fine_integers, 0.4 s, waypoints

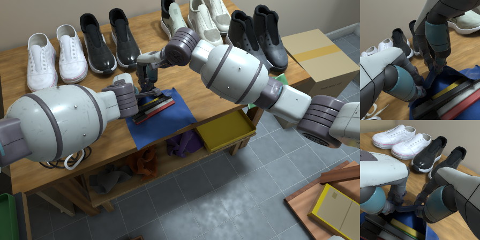R 766 58 818, -6 21 -98, 97 24 -1, 0, tips 21 51 152, 30 68 155, 6 65 153. L 740 122 802, 16 -17 -97, -99 1 -17, 0, tips 21 -48 154, 31 -63 155, 5 -59 154. Base. Camera 169 220 1495, 50 -25 -83, -43 -90 1
76645,5788,81814,-18207,-23270,-1948,0,2094,5098,15229,3034,6822,15467,575,6517,15303,73963,12154,80165,21771,-22294,3775,0,2123,-4807,15408,3050,-6322,15514,520,-5919,15405,0,0,0

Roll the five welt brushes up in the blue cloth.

75495,5593,82614,-17913,-23471,-2117,0,2284,6235,14817,2965,5882,15135,600,6403,15262,73388,12226,81344,21744,-22513,4042,0,2313,-6523,14846,2925,-5098,15044,583,-5535,15201,11,5,1
